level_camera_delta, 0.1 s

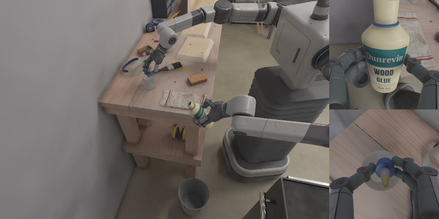R -156 689 914, -58 79 -17, -46 -15 88, 26, tips 0 -22 145, 12 21 146, -12 21 146. L 105 686 571, -56 68 47, 46 -22 86, 58, tips 0 39 145, 12 -36 147, -12 -36 146. Camera 1798, -6 75 66, 100 8 0

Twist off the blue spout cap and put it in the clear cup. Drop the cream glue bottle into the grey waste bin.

R500500500500500500502t500499500i500501500m500501500 L496537466497491496485t500469491i500527493m500527493
